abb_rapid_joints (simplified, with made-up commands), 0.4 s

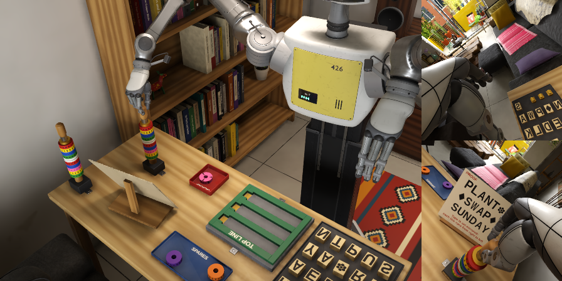R joints 67 133 -107 114 -35 25 123, 365 -585 1103, -1 4 -100, 99 17 0, 9, tips 16 32 133, 17 67 134, 7 48 68, -11 47 60. L joints 76 78 -28 118 -94 102 -125, 499 246 1339, 0 0 -100, -100 0 0, 104, tips 9 10 133, 25 -112 135, 6 -113 135, -11 -113 131. Torso joints 812. Base. Camera 1267 375 1990, -62 -46 -63, -55 83 -7
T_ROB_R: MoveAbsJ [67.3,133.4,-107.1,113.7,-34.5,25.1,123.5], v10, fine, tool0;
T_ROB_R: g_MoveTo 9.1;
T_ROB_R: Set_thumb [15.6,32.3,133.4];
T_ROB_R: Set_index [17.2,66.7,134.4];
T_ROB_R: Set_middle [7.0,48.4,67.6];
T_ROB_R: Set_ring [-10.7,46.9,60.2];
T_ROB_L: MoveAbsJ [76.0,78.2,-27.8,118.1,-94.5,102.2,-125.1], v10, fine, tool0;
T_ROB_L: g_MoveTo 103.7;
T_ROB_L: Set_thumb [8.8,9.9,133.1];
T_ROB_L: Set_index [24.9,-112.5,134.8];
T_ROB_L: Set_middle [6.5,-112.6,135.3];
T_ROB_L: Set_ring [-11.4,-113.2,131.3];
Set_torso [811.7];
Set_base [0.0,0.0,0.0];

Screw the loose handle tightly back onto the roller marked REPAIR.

T_ROB_R: MoveAbsJ [67.8,133.3,-107.6,112.9,-34.8,25.0,121.6], v20, fine, tool0;
T_ROB_R: g_MoveTo 7.9;
T_ROB_R: Set_thumb [15.6,31.3,133.4];
T_ROB_R: Set_index [17.3,67.7,134.5];
T_ROB_R: Set_middle [6.9,48.2,67.4];
T_ROB_R: Set_ring [-10.6,46.9,60.2];
T_ROB_L: MoveAbsJ [76.2,78.0,-27.9,118.0,-94.6,102.4,-125.0], v10, fine, tool0;
Set_base [-0.1,0.1,0.0];
